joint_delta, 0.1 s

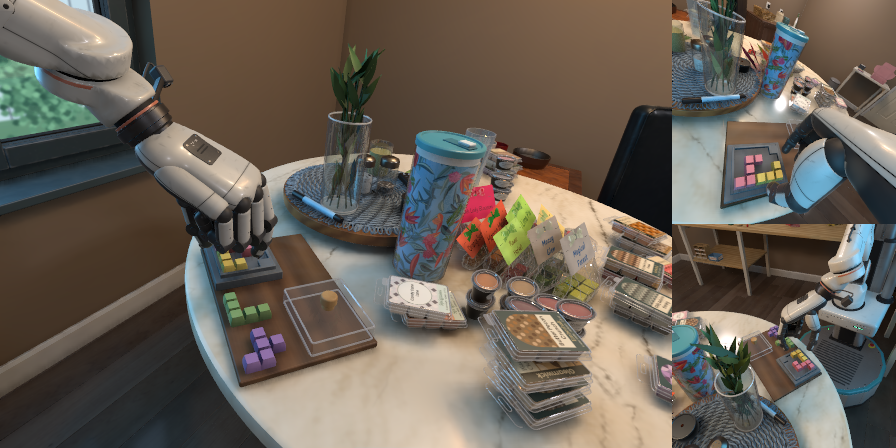R joints -10 -5 126 -59 52 88, 563 -7 76, 15 10 -98, 53 -85 -1, 37, tips 21 26 176, 21 107 178, 9 62 105, -14 57 93, -30 56 84. Torso joints 322. Camera 268 -424 401, 70 53 -49, 65 -75 11

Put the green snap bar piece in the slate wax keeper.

R484539456466647550500t500500500m500500500r500500500l500500499
